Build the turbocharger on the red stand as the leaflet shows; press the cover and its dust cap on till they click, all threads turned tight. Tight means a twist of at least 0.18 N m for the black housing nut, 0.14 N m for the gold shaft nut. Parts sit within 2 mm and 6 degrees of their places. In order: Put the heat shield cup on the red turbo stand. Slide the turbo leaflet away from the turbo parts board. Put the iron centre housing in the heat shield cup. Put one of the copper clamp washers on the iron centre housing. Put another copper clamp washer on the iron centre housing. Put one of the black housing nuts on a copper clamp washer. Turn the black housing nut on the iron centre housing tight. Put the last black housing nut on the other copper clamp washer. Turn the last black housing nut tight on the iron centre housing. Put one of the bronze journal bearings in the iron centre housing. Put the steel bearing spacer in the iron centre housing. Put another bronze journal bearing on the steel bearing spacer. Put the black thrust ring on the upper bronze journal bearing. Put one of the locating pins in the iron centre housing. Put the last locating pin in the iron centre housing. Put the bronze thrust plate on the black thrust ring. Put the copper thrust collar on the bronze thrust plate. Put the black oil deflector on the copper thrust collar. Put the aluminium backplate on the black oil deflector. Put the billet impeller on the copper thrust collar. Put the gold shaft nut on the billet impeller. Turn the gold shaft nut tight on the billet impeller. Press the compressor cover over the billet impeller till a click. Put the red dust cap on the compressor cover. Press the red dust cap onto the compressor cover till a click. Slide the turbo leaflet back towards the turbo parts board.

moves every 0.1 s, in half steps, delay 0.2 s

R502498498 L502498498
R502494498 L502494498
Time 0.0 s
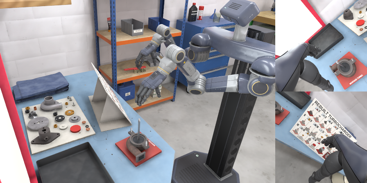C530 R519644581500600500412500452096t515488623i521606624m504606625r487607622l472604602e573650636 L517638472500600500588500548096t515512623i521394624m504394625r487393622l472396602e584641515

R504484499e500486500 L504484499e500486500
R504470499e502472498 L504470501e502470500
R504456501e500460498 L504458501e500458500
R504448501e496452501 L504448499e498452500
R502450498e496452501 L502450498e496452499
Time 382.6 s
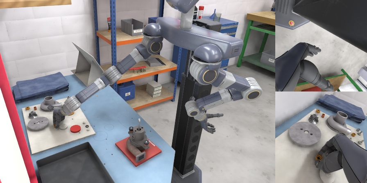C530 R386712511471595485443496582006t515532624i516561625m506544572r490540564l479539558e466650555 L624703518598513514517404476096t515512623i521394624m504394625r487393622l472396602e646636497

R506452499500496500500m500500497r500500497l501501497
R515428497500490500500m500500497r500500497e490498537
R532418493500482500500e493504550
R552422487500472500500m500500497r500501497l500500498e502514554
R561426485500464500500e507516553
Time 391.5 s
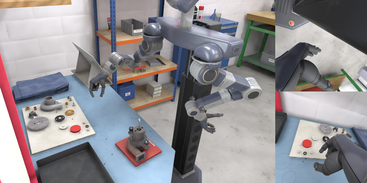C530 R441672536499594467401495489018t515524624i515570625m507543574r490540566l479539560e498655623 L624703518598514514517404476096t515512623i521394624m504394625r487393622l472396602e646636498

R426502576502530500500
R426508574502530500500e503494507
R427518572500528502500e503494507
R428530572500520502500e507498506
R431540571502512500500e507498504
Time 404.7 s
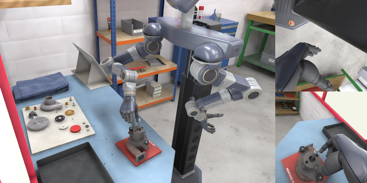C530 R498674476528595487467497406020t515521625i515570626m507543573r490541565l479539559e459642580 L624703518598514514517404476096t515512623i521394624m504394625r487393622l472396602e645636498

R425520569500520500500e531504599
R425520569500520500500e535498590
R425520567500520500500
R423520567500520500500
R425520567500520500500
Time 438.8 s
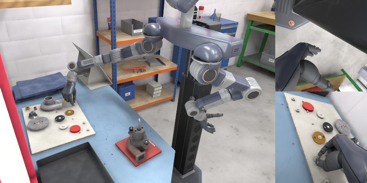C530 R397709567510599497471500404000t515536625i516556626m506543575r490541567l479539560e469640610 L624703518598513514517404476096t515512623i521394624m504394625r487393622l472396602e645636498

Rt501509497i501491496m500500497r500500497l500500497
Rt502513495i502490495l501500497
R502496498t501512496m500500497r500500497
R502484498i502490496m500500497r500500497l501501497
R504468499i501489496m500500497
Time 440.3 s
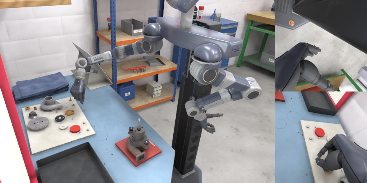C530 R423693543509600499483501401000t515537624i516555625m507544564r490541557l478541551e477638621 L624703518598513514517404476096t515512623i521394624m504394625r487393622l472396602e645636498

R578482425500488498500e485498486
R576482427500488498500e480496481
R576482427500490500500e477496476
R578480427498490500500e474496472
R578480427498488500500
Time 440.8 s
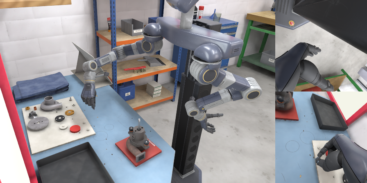C530 R444688523510600500494501400000t515537624i516555625m507545563r490542556l478542551e472637617 L624703518598513514517404476096t515512623i521394624m504394625r487393622l472396602e645636498

R577482429500488500500
R578482427500490500500
R576480427500490500500e463494438
R576480427500488500500e462490432
R577482429498488500500e468494425
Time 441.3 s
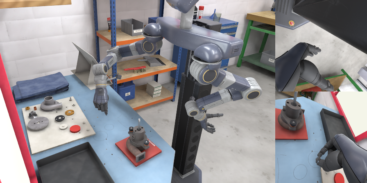C530 R466683503510600501505501400000t515537624i516555625m507545563r490542556l478542551e462636603 L624703518598514514517404476096t515512623i521394624m504394625r487393622l472396602e646636498

R577482429498490500500e473498418
R577482429500490500500e475494408
R578482427500488500500e481492403
R575482429498490500500e491494404
R567484437498490500500e497490411
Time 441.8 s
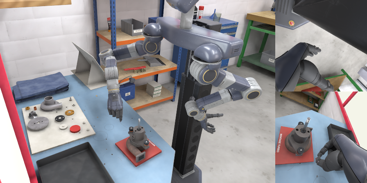C530 R487678483510599503516501401000t515537624i516555625m507545563r490542556l478542551e455634578 L624703518598514514517404476096t515512623i521394624m504394625r487393622l472396602e646636498

R557486447500492500500
R533490471500496500500
R512496492
hold
R501500504498500500500
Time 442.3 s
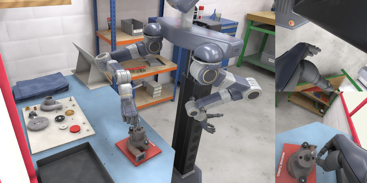C530 R501674469510599503523501403000t515537624i516555625m507545563r490542556l478542551e455632562 L624703518598514514517404476096t515512623i521394624m504394625r487393622l472396602e646636498

hold
R505504503497500497500
R510510502494500492500
R508512502
R502510502
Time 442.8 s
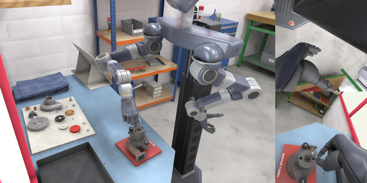C530 R502675469512599501523498403000t515537624i516555625m507545563r490542556l478542551e456635564 L624703518598514514517404476096t515512623i521394624m504394625r487393622l472396602e646636498

R500508502
R502508500
R502508500t503511497r499501500
R502508502
R502510502
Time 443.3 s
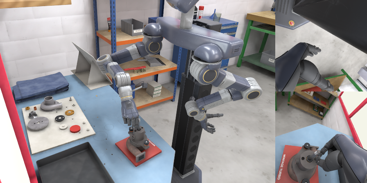C530 R502678469513599500523497403000t515537624i516555625m507545563r490542556l478542551e456637565 L624703518598514514517404476096t515512623i521394624m504394625r487393622l472396602e646636498

R502512502
hold
R500502500
hold
R502500502
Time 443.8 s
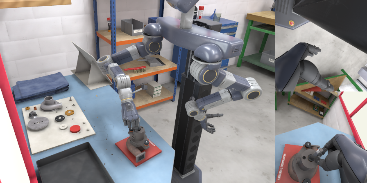C530 R502680469513599500523497403000t516537624i516555625m507545563r490543556l478542551e457638565 L624703518598514514517404476096t515512623i521394624m504394625r487393622l472396602e646636498

hold
Rt501510496
hold
hold
hold
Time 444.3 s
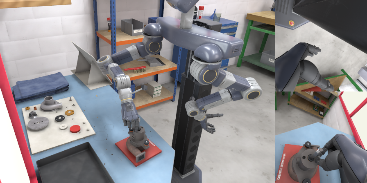C530 R502681469513599500523497403000t516537624i516555625m507545563r490543556l478542551e457638565 L624703518598514514517404476096t515512623i521394624m504394625r487393622l472396602e646636498

hold
hold
hold
hold
hold
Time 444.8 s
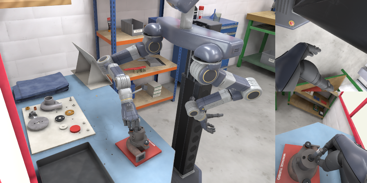C530 R502681469513599500523497403000t516537624i516555625m507545563r490543556l478542551e457638565 L624703518598514514517404476096t515512623i521394624m504394625r487393622l472396602e646636498

hold
hold
hold
hold
hold
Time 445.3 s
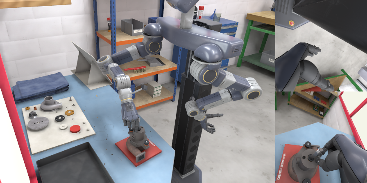C530 R502681469513599500523497403000t516537624i516555625m507545563r490543556l478542551e457638565 L624703518598514514517404476096t515512623i521394624m504394625r487393622l472396602e645636498

hold
hold
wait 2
Rt500510497i502488496
Ri502489496
Rt500505499i501495498
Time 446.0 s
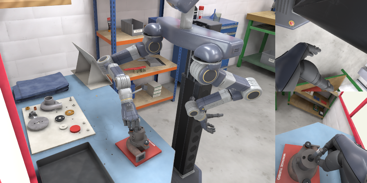C530 R502681469513599500523497403000t516537624i516555625m507545563r490543556l478542551e457638565 L624703518598514514517404476096t515512623i521394624m504394625r487393622l472396602e645636498

R502498502t501500500i500501500
Rt501499500i500502500
Rt501497500i500503500
Rt500496500i499503500
Rt500493500i499508500m500500502r500499502l500499502
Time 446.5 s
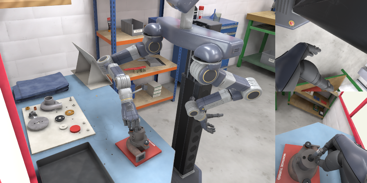C530 R502681469513599500523497403000t515536624i516557626m507545563r490543556l478542551e457638565 L624703518598514514517404476096t515512623i521394624m504394625r487393622l472396602e645636498

Rt500495500m500497504r500497504l500499503
Rm500499507r500498506l501498506
Rm500500504r500500504l501499504
Rt500499500m500500503r500500503
R494486499m500500502r500500502l500500502
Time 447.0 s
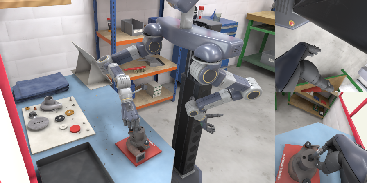C530 R502681469513599500523497403010t515529624i515565625m507543568r490540561l478540555e457638565 L624703518598514514517404476096t515512623i521394624m504394625r487393622l472396602e645636498

R484466496r500500502
R464460506500502500500m500500502r500500502l500500502e487472513
R439466523502504502500m500500502r500500502
R428484545501508506500m500500502
R430504566500510508500m499500502l501499501
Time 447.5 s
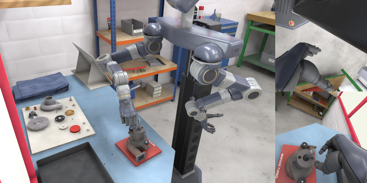C530 R496674470513599500522497402011t515529624i515566626m507543571r490541564l478540558e454633569 L624703518598513514517404476096t515512623i521394624m504394625r487393622l472396602e645636498

R432516575502512511500m499501502e507500590
R435520578502514511500e513498589
R435520578502512509500e521502589
R433518577502512509500e528504584
R434518575502512511500e531500579
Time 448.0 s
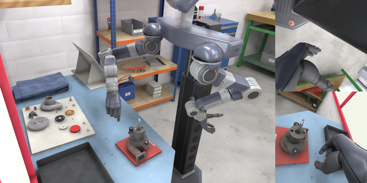C530 R476677488504600500511499401011t515529624i515566626m506543574r490541566l479539559e458634593 L624703518598514514517404476096t515512623i521394624m504394625r487393622l472396602e646636498

R434520575504512511500e534500575
R433518577504512509500e538498570
R433518577502512509500e540496566
R434518575502514511500e542496561
R434520575502514511500e542498552
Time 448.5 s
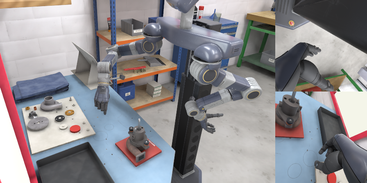C530 R457682510496600501499501400011t515529624i515566626m506544574r490541566l479539559e468634614 L624703518598513514517404476096t515512623i521394624m504394625r487393622l472396602e646636498

R434520575502512511500e541498546
R434518575502512509500
R434518575502512509500
R434518575502512511500
R434520575504512511500e530500523
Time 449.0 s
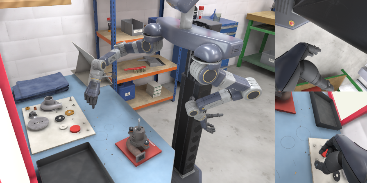C530 R437687531487599504486502401011t515529624i515566626m506544574r490541566l479539559e479634626 L624703518598514514517404476096t515512623i521394624m504394625r487393622l472396602e646636498

R432520575504514511500e523498517
R432518575502514511500e522502513
R434518575502512511500e519508508
R434518575502512509500e515508505
R434518573502512511500e510510502
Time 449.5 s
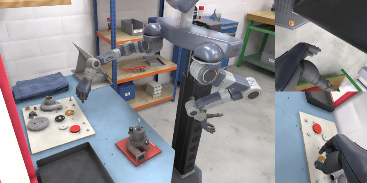C530 R418693553478597508474502403011t515529624i515566626m506544574r490541566l479539559e486635631 L624703518598513514517404476096t515512623i521394624m504394625r487393622l472396602e645636498

R434518575502514511500e506510499
R434520575502514511500e501512494
R438518568502512509500e496512491
R446516560502510509500e492510490
R462508543501506506500
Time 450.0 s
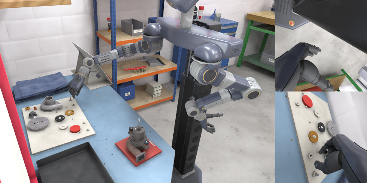C530 R399699574471595512462500407011t515529624i515566626m506544574r490541566l479539559e487638629 L624703518598514514517404476096t515512623i521394624m504394625r487393622l472396602e646636498

R486502517
R500498502502502502500
hold
R502498498
hold
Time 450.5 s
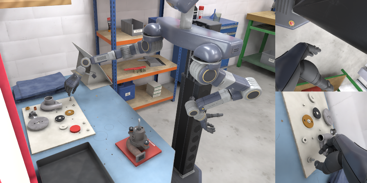C530 R392700582468594514458499409011t515529624i515566626m506544574r490541566l479539559e487639629 L624703518598514514517404476096t515512623i521394624m504394625r487393622l472396602e646636498

hold
hold
R501498496
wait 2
R502502500i500499500
R498514502t500502499i500497499
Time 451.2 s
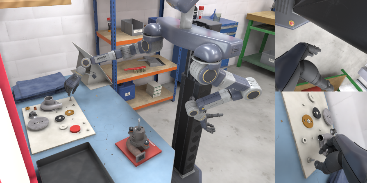C530 R392701582468594514458499409011t515529624i515566626m506544574r490541566l479539559e486639628 L624703518598514514517404476096t515512623i521394624m504394625r487393622l472396602e646636498

R493526503t500508498i501491497m500500498r500500499l500500499
R493528505t500502500i500497499m501500500r500499500l500500501
R493524505502498498500t500508498i501492498m500500498r500500499l500500499
R496518501t501514496i502487496m500500497r500500497l501500497
R498514500500500500500t502517494i503484494l501500497
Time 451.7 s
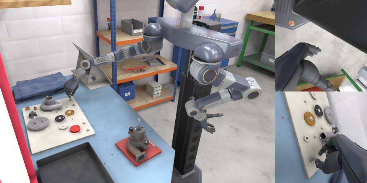C530 R390706583468594514459500409004t515533623i516560624m506543573r490540565l479539559e485642625 L624703518598514514517404476096t515512623i521394624m504394625r487393622l472396602e646636498

R498508500t499492503i498509503m500500502r500500502l500500502
R498504502t499486504i498513504m500500502r500500502l500500502
R498502502t499488503i498511503m500500502r500500502
Rm500500502r500500501l500500501
Rt500499500
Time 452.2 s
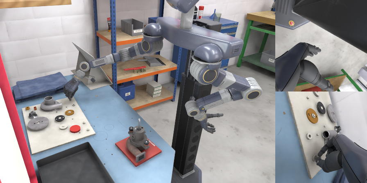C530 R389709583468594515459500409006t515532624i516562625m506544573r490540565l479539559e484644624 L624703518598514514517404476096t515512623i521394624m504394625r487393622l472396602e646636498

Rm500500501
hold
Rt500501500
R502498500
hold
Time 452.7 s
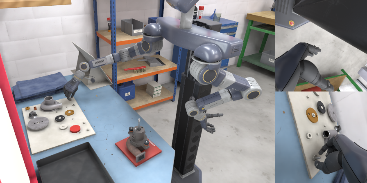C530 R389709583468594515459500409010t515529624i516564625m506544574r490540566l478539560e484644624 L624703518598514514517404476096t515512623i521394624m504394625r487393622l472396602e646636498

hold
hold
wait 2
Rt500505500i500496500
hold
Ri500496500
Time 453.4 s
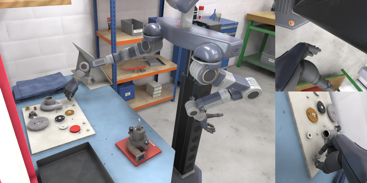C530 R389709583468594515459500409009t515530624i516564625m506544574r490540566l478539560e484644624 L624703518598513514517404476096t515512623i521394624m504394625r487393622l472396602e646636498

Rt499504500i500496500
Rt499504500i500496500
Rt500504500i501496500
Ri500495500
Rt501504499i501496499
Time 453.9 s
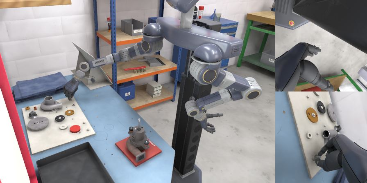C530 R389709583468594515459500409000t515537625i516558626m506544574r490540566l478539560e484644624 L624703518598514514517404476096t515512623i521394624m504394625r487393622l472396602e646636498

Rt501508497i501493497m500500497r500500498l501501498
Rt501512495i502490495r500500497
R502492500t501511496m500500497l501500497
R502478498t501511496i502489496m500500497r500500497l501500497
R510458494500498500500m500500497r500500497e502476517
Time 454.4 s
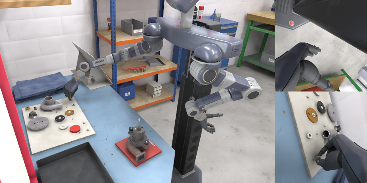C530 R389709583468594515459500409000t515538624i516556625m506544572r490540564l479540558e485643624 L624703518598513514517404476096t515512623i521394624m504394625r487393622l472396602e646636498

R522442482500492500500m500500497r500500497l500500498e507470524
R543444465500482500500m500500497r500500497l500500498e515478524
R564464445500474500500e522492519
R578478434500468500500m500500497r500501497l500501498e525500516
R581482430500466500500e522502513
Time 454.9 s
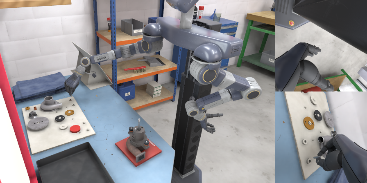C530 R396697578467594512468500405000t515538624i516556625m506544567r490540560l479540554e488638630 L624703518598513514517404476096t515512623i521394624m504394625r487393622l472396602e645636498

R581482432500466500500m500500497l500501498e516500510
R581482432500466500500e511498507
R581484432500466498500m500501498r500501499l500501499e505498503
R579484432498468498500e500498500
R579484430498468500500e494498499
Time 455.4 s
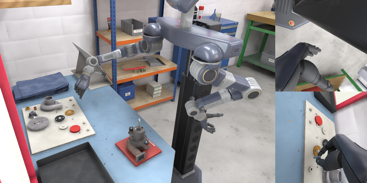C530 R418693558464593501500501400000t515538624i516556625m507544564r490541557l478541552e492638632 L624703518598513514517404476096t515512623i521394624m504394625r487393622l472396602e646636498

R579482432500466500500r499501499
R581482432500466498500
R579482432500466498500
R579484432500466500500e469494483
R579484432498466500500e466494480
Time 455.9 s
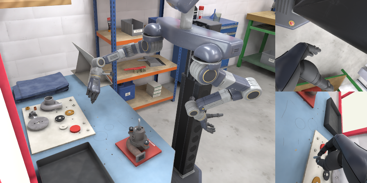C530 R440688539467594490531501405000t515538624i516556625m507545563r490542556l478542551e488638631 L624703518598514514517404476096t515512623i521394624m504394625r487393622l472396602e646636498

R579482432498468500500e460498470
R579482432500468500500e453500463
R579482432500466500500e449498454
R577482431500466498500e445498445
R577484431500466498500e445502436
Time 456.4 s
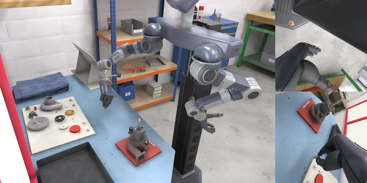C530 R462683520471594479560501420000t515538624i516556625m507545563r490542556l478542551e476636622 L624703518598514514517404476096t515512623i521394624m504394625r487393622l472396602e646636498

R579484432498468500500e446500428
R579482432498468500500
R578482434500466500500
R578484434500466500500
R577484431498468500500e464492396
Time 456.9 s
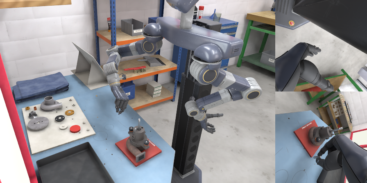C530 R484679500480594472582500443000t515539624i516556625m507545563r490542556l478542551e461636600 L624703518598514514517404476096t515512623i521394624m504394625r487393622l472396602e646636498

R574484435498470500500
R568484442500472500500
R548488460500480500500
R522494482498490500500t502510497r500501500
hold
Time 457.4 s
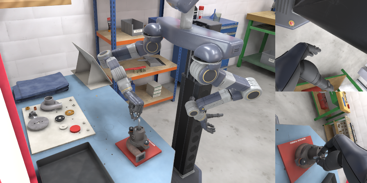C530 R504675482489594467595500469000t515539624i516556625m507545563r490542556l478542551e455634573 L624703518598513514517404476096t515512623i521394624m504394625r487393622l472396602e646636498

hold
hold
hold
hold
R500502502
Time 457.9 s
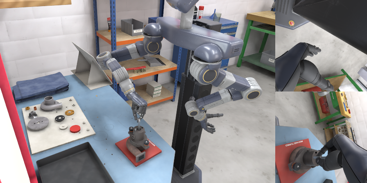C530 R505674481490594466596500471000t515538624i517556625m507545563r490543556l478542551e455635573 L624703518598514514517404476096t515512623i521394624m504394625r487393622l472396602e646636498

hold
hold
hold
R513502489499500496500
R525506479497500493500
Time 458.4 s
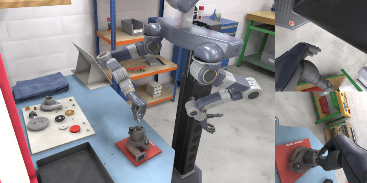C530 R505675481490594466596500471000t515538624i517556625m507545563r490543556l478542551e455635573 L624703518598514514517404476096t515512623i521394624m504394625r487393622l472396602e646636498

R528506476495500493500e505510479
R523504479495500493500
R513506489
R507510497
R502510502
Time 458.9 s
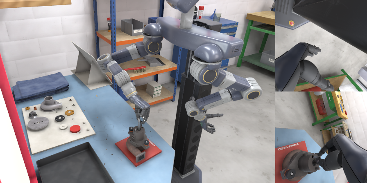C530 R511676476495593464596494471000t515538624i517556625m507545563r490543556l478542551e456638568 L624703518598514514517404476096t515512623i521394624m504394625r487393622l472396602e646636498

R502508502
R502508502
R502508500
R500510500
R500512502
